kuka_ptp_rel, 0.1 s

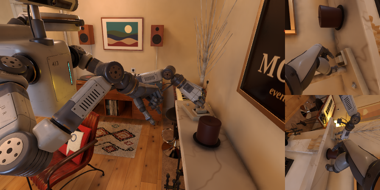R joints 51 41 -38 117 -124 75 149, 495 -96 137, 56 -14 -81, 27 96 1, 36, tips 15 11 124, 15 82 125, 6 44 74, -10 40 66, -21 39 59. L joints 57 10 -24 58 22 -56 -55, 697 156 73, 56 43 -71, -58 81 4, 18, tips 15 -24 125, 16 -70 126, 7 -44 72, -10 -40 62, -21 -39 57. Torso joints 888. Camera 512 -558 408, -13 91 -39, 99 14 1

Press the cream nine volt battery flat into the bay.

R: GRIP(36.3)
L: PTP_REL {A1 1.12, A2 -1.55, A3 -0.43, A4 -1.64, A5 -4.57, A6 -1.46, A7 5.23}
L: GRIP(17.1)
L: SET_ring({ring_x 0.0, ring_y 0.9, ring_z 1.2})
